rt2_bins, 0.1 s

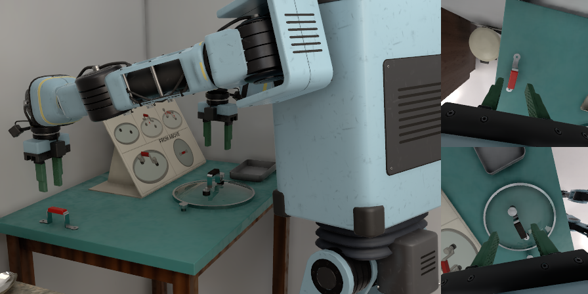R 525 -60 148, 0 0 -100, -96 -28 0, 60. L 586 425 108, 1 -1 -100, 42 -91 1, 41. Base. Camera -700 906 528, 76 -60 -24, -62 -78 0

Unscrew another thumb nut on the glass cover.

0 129 126 124 128 128 116 176 128 128 128 128 128 128 160 128 128 128
